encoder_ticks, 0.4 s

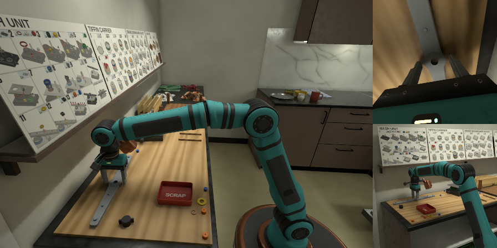R joints -2 22 80 0 79 93, 872 35 33, 0 0 -100, 100 -1 0, 68. Camera 574 646 579, 1 -91 -42, -100 -2 2
2020,2295,2954,2046,2941,3109,68

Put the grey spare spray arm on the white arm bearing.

2020,2296,2961,2046,2933,3110,68
